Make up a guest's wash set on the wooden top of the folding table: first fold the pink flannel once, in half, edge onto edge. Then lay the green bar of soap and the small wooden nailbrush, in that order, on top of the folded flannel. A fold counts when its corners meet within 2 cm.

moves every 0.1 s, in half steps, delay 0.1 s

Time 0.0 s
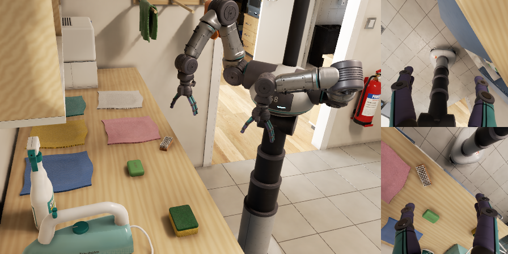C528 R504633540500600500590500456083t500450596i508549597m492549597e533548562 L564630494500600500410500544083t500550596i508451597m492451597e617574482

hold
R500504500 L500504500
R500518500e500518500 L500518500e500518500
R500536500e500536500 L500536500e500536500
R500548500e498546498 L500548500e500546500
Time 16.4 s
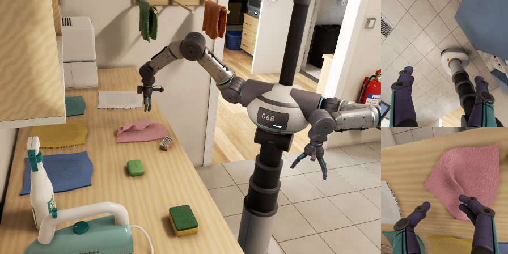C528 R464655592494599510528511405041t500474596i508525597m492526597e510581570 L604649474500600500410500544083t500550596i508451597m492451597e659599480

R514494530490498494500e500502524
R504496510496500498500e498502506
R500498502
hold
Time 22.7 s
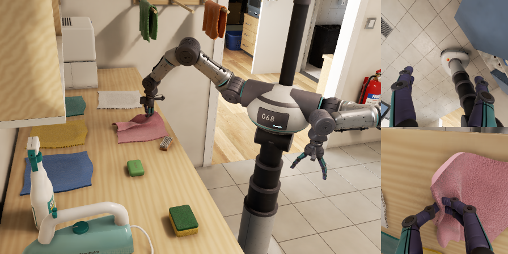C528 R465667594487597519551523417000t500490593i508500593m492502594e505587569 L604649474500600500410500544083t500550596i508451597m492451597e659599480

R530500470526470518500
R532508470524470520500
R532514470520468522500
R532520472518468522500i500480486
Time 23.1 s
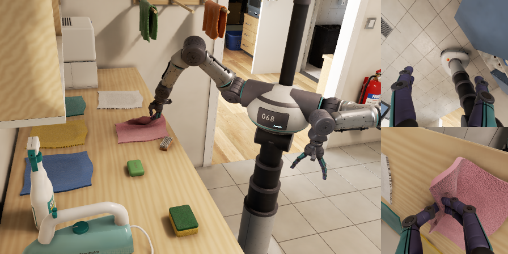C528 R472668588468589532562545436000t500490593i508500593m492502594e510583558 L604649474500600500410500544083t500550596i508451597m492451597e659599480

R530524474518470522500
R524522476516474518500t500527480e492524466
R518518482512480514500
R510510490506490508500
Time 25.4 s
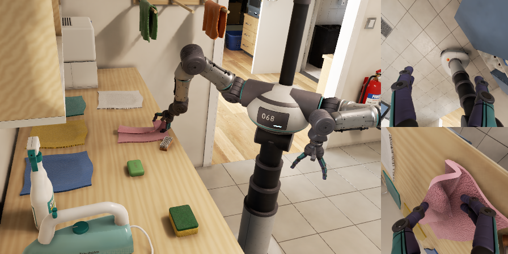C528 R478673581447578534566563459046t500471596i508528597m492528597e509588548 L604649474500600500410500544083t500550596i508451597m492451597e659599480

R522448482498502498500t500493500i500507500m500507500
R522444474492510492500t500490500i500510500m500510500
R512456468482520486500t500488500i500512500m500512500
R504466464476526480500t500490500i500510500m500510500
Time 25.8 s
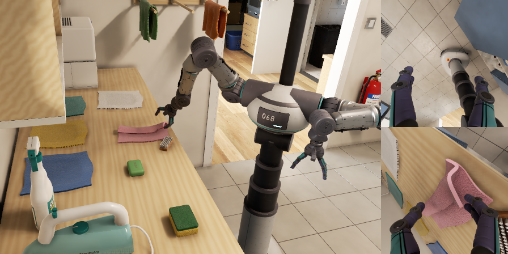C528 R481665578450580533566560455057t500466596i508533597m492534597e518581546 L604649474500600500410500544083t500550596i508451597m492451597e659599480

R502470462474528478500t500494500
R502472460474530478500
R502474462474530476500
R500476462474530476500
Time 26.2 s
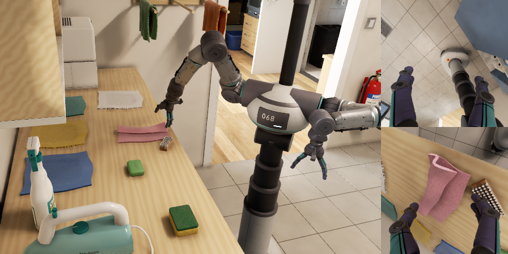C528 R482658569471593524561537430076t500456596i508543597m492543597e526575547 L604649474500600500410500544083t500550596i508451597m492451597e659599480

R500476462472530476500e504498502
R502476462472530476500e500500504
R502476464474528478500e496498510
R500480472480524482500
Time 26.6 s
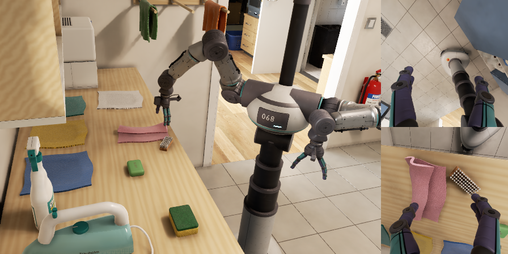C528 R483653560491599509548512413076t500456596i508543597m492543597e528574547 L604649474500600500410500544083t500550596i508451597m492451597e659599480

R500486478484516486500
R502492488492508492500
hold
hold
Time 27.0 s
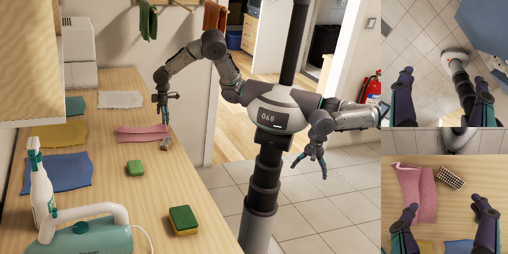C528 R483650556500600500539500408076t500456596i508543597m492543597e526574549 L604649474500600500410500544083t500550596i508451597m492451597e659599480

hold
R476510502508506502500t500504500i500497500m500497500
R452520502518512506500t500508500i500494500m500493500
R430530502526514508500t500511500i500491500m500490500
R418534502530516508500t500510500i500489500m500489500
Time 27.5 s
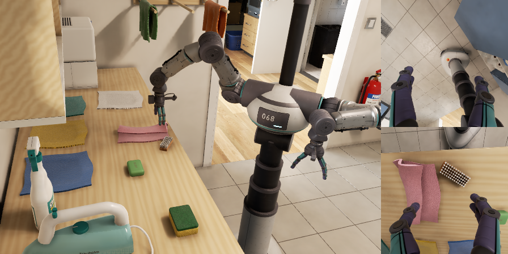C528 R478652557499600507535507407070t500459596i508541597m492541597e523577546 L604649474500600500410500544083t500550596i508451597m492451597e659599480

R412538504532518508500t500507500i500489500m500489500
R412540506534520510500t500505500i500489500m500489500
R420544508532518510500t500504500i500496500m500495500
R430548512530516510500t500505500i500495500m500495500
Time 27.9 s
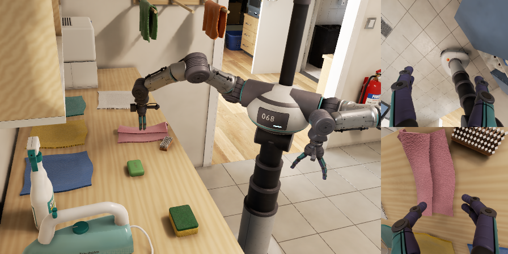C528 R460660558495595530522530407048t500469596i508528597m492528597e511595538 L604649474500600500410500544083t500550596i508451597m492451597e659599480

R448548516526514508500t500498500i500499500m500499500
R466542516520512506500t500507499i500490498m500490498
R484526510t500501500i500498500m500499500
Rt500504500
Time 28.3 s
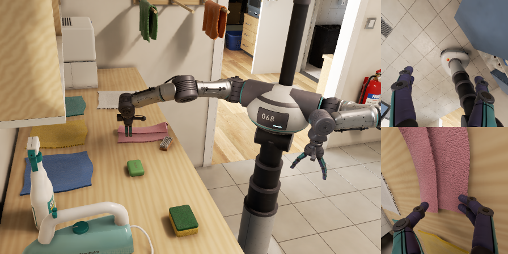C528 R448670561495587548510549413041t500472596i508524597m492523597e503614538 L604649474500600500410500544083t500550596i508451597m492451597e659599480

hold
hold
R500498500502500500500t500501500
hold
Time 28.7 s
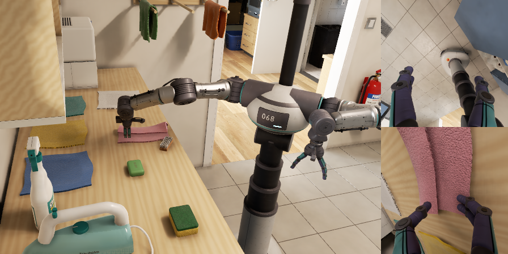C528 R448671562495587549509549414037t500475596i508523597m492523597e503615539 L604649474500600500410500544083t500550596i508451597m492451597e659599480

R500500500500500500500
hold
R500498504498500500500t500499500i500502500m500502500
R496496512488498498500t500495500i500506500m500505500
R492494524478498498500t500492500i500509500m500508500e488480526
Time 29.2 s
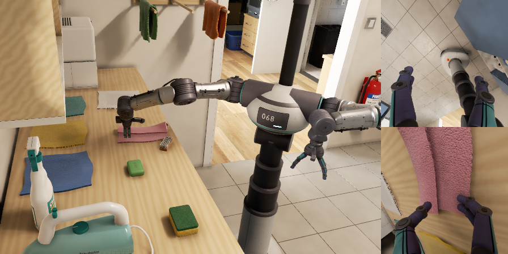C528 R448671562495587549509550414037t500476596i508523597m492524597e502615539 L604649474500600500410500544083t500550596i508451597m492451597e659599480

R488492534468498496500e482474544
R486488540462498494500
R484488542458496494500
R486492542458496496500
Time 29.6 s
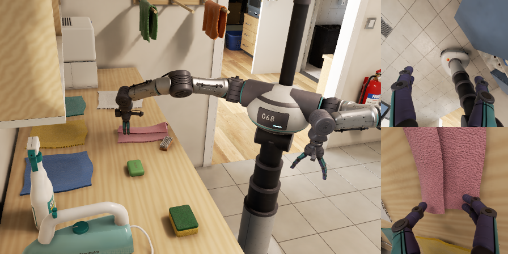C528 R446670568497596529512530405051t500468596i508531597m492531597e499610548 L604649474500600500410500544083t500550596i508451597m492451597e659599480

R488496534464498496500
R492502524470498496500
R494512516482498498500
R496522512
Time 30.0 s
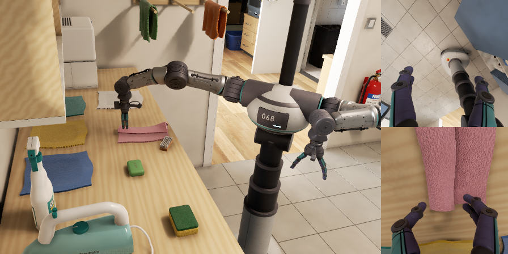C528 R443669575500600503514503401053t500468596i508532597m492531597e495609563 L604649474500600500410500544083t500550596i508451597m492451597e659599480

R498528508
R500530502
R500520500
hold
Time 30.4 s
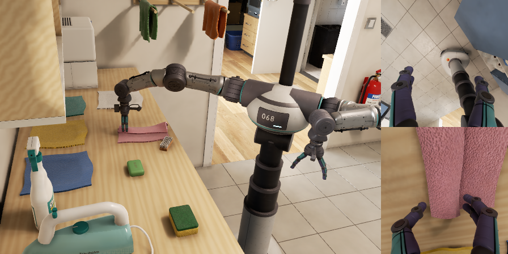C528 R442674577500600500515500401053t500468596i508532597m492531597e494613566 L604649474500600500410500544083t500550596i508451597m492451597e659599480

hold
hold
R500502500510500500500t500504500i500497500m500497500
R500504500518500502500t500506500i500496500m500495500
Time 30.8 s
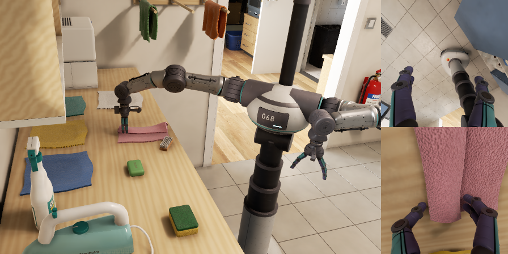C528 R442675577500600501515501401052t500468596i508532597m492531597e494613566 L604649474500600500410500544083t500550596i508451597m492451597e659599480

R500504500516500502500
R500502502i500496500m500495500
R500498506500500500500t500504500i500496500m500495500
R500498508496500500500t500504500i500495500m500495500
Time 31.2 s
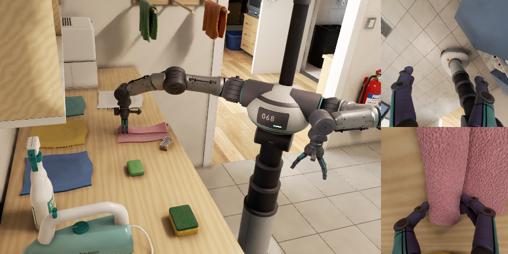C528 R442676577499600510515510402042t500473596i508528597m492526597e494614563 L604649474500600500410500544083t500550596i508451597m492451597e659599480

R500496506494500500500t500505500i500495500m500495500
R498494506494500500500t500505500i500495500m500495500
R498494508496500500500t500505500i500495500m500495500
R500494506496500498500t500505500i500494500m500495500
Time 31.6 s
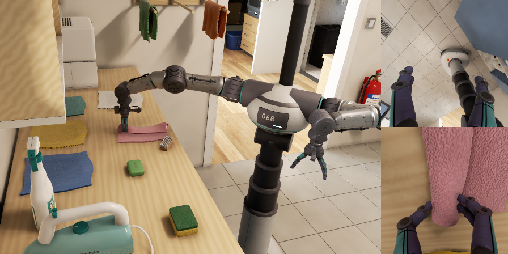C528 R442675578499600506515506401032t500479596i508522597m492521597e494614565 L604649474500600500410500544083t500550596i508451597m492451597e659599480

R500494506494500498500t500505500i500494500m500494500
R500494506494500500500t500505500i500494500m500494500
R500494506494500500500t500505500i500494500m500494500
R500494506494500500500t500505500i500494500m500494500
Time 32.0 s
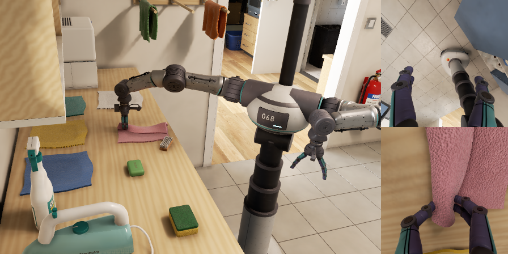C528 R442674580500600502515502401020t500484596i508516597m492515597e494614567 L604649474500600500410500544083t500550596i508451597m492451597e659599480

Rt500506500i500494500m500494500
Rt500506499i500493499m500494499
Rt500504499i500497499m500497499
R500498500t500517492i500486494m500486494
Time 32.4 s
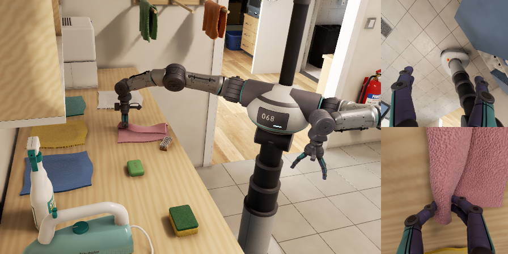C528 R442674580500600500515500401014t500487597i508512598m492512598e494613569 L604649474500600500410500544083t500550596i508451597m492451597e659599480

Rt500529481i500477488m500476487
Rt500533471i500472482m500471481
hold
Rt500531473i500476484m500475483
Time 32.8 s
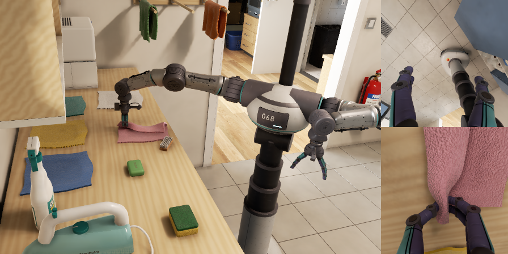C528 R442674580500600500515500401005t500491596i508507596m492507596e494613569 L604649474500600500410500544083t500550596i508451597m492451597e659599480

R500500500t500530475
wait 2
R502480492508498500500i500477485m500476484
R504462484518496502500
R506462478526494504500
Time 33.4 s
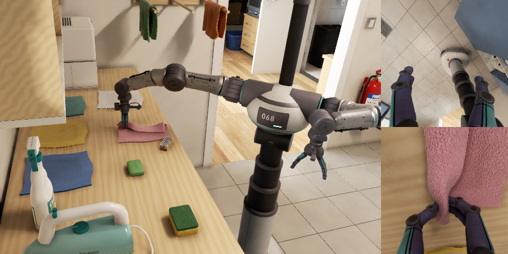C528 R442673580500600500515500401005t500491596i508507596m492507596e494612567 L604649474500600500410500544083t500550596i508451597m492451597e659599480

R508478474530492506500
R508492470534492508500t500530474i500476485m500476484
R508502466536492508500t500531473
R508512466536492508500i500476485m500475484e522524426
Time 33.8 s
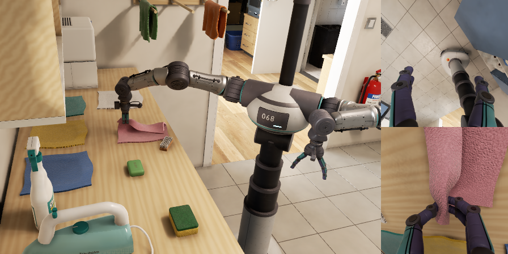C528 R443667575496598520519520404005t500490596i508507595m492506595e497607555 L604649474500600500410500544083t500550596i508451597m492451597e659599480

R508522468536492508500t500531472i500476484
R508524474530492508500
R506520482522494506500i500477485m500476484
R504512492512498504500
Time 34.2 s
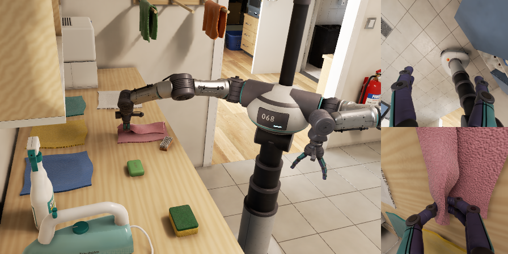C528 R445671568487588546523547415005t500490596i508505594m492505595e502613541 L604649474500600500410500544083t500550596i508451597m492451597e659599480

hold
R500500500
hold
R500496502
R500478508494500498500
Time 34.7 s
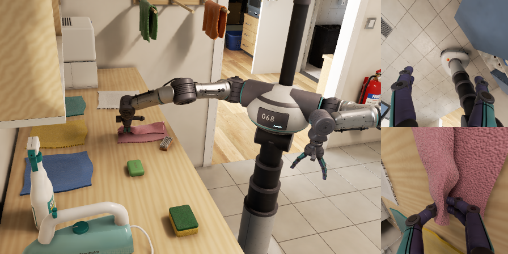C528 R445672567486585550523552418004t500490596i508505594m492505595e503615539 L604649474500600500410500544083t500550596i508451597m492451597e659599480

R498460516488500496500
R498450520484500494500
R498448520482500494500
R500450520482500494500
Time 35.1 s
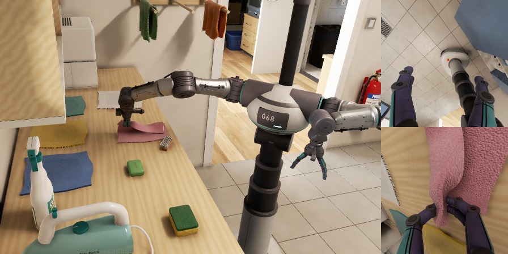C528 R445665569488589543524545414005t500490596i508505594m492505595e502609543 L604649474500600500410500544083t500550596i508451597m492451597e659599480

R500456518484500496500
R500472510490500498500
hold
hold
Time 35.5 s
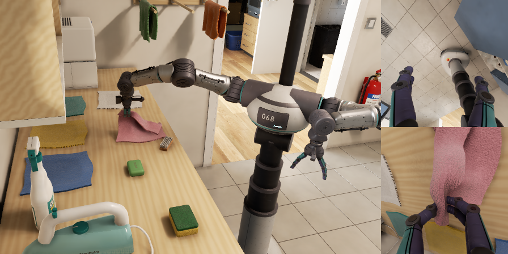C528 R445657573491594533526534410005t500490596i508506595m492506595e501601549 L604649474500600500410500544083t500550596i508451597m492451597e659599480

Rt500531473
hold
R500500504
R496506520496508500500m500476484
R492512538492516498500
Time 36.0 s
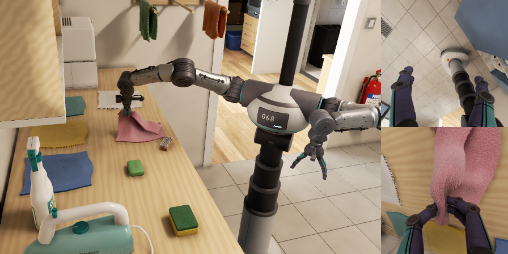C528 R445657573491594533525534409005t500490596i508506595m492506595e501601549 L604649474500600500410500544083t500550596i508451597m492451597e659599480

R490518548490520498500
R490524550490522498500
R492528544490522498500
R492532538490518500500
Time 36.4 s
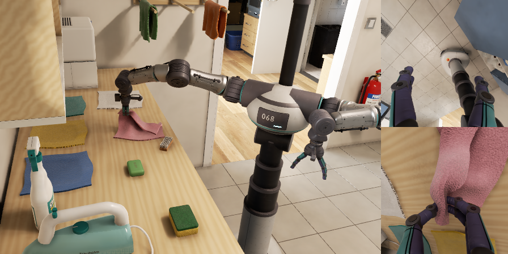C528 R443661583497596527512527404005t500490596i508506595m492506595e497605558 L604649474500600500410500544083t500550596i508451597m492451597e659599480

R494534532490516500500t500530474
R496534526490514500500
R498522516494510500500
hold
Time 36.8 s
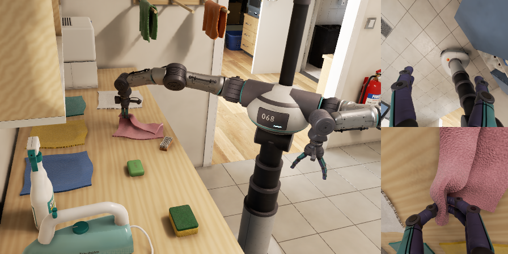C528 R442668589499598521502521402004t500490596i508506595m492506595e494612566 L604649474500600500410500544083t500550596i508451597m492451597e659599480

Rt500531473
R500498500
hold
R500498498502500500500
R500494486510500500500
R500490472522500500500
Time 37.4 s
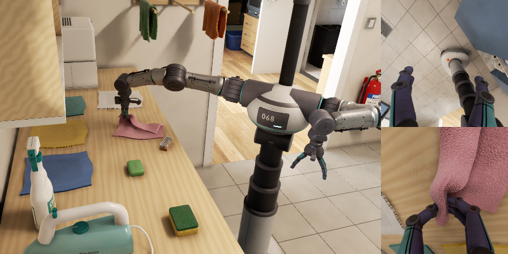C528 R441669589500598520500520402004t500491596i508506595m492506595e494613567 L604649474500600500410500544083t500550596i508451597m492451597e659599480

R502494460532498500500
R500500452536496500500
R500510454534496502500
R500516458530496502500
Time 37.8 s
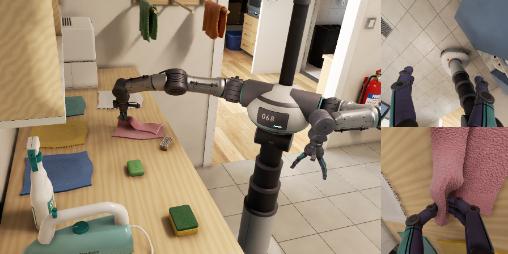C528 R441667582499592540502540408004t500490596i508506595m492505595e495615557 L604649474500600500410500544083t500550596i508451597m492451597e659599480

R502522462526496502500i500478486
R500522468520498502500t500531473
R500514482512498502500
hold
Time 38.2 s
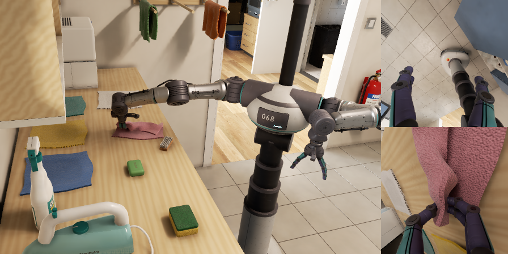C528 R441672574497583556503557418004t500490596i508505594m492505595e497622549 L604649474500600500410500544083t500550596i508451597m492451597e659599480

hold
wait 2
Rt500531474m500478485
Rt500522484i500487493m500487492
Rt500500498i500507502m500507501
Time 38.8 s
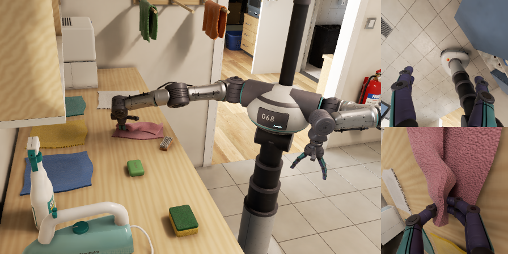C528 R441672573496581558504558419004t500490596i508505594m492505595e497623549 L604649474500600500410500544083t500550596i508451597m492451597e659599480

Rt500483501i500522503m500523502
Rt500480500i500524502m500525501
Rt500479500i500522500m500522499
Rt500490499i500510499m500510499
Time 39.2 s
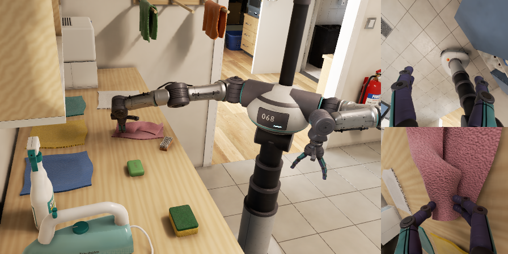C528 R441672573496581558504558419032t500478597i508521597m492521597e497623549 L604649474500600500410500544083t500550596i508451597m492451597e659599480

Rt500498500i500502500m500502500
hold
Ri500498500
hold
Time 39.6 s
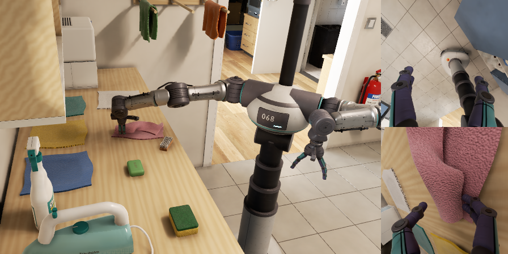C528 R441672573496581558504558419049t500470596i508529597m492530597e497623549 L604649474500600500410500544083t500550596i508451597m492451597e659599480

hold
R514488482t500503500i500497500m500497500
R528480466500500498500t500504500i500495500m500495500e524472452
R550484474500498498500m500495500e538460434
R568494492500494498500t500504500i500496500m500496500
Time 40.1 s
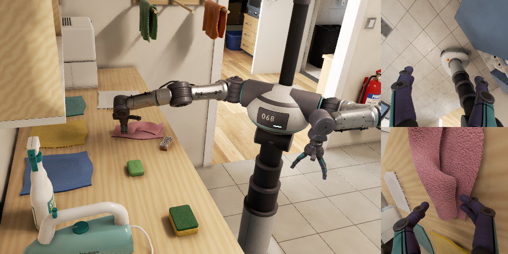C528 R445670569497581558504558419043t500472596i508526597m492527597e499620544 L604649474500600500410500544083t500550596i508451597m492451597e659599480

R574498502500494500500t500509499i500494499m500494499
R568500506500494500500t500501500i500499500m500499500
R544502506t500501500m500499500
Rt500498500
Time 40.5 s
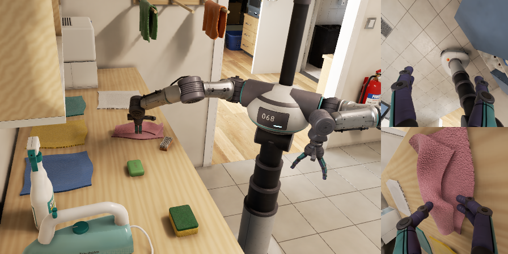C528 R459669569494582558508558419034t500477596i508522597m492523596e509610532 L604649474500600500410500544083t500550596i508451597m492451597e659599480

hold
hold
R500502502490502498500t500501500i500499500m500499500
R498504502476502498500t500509498i500493499m500494499
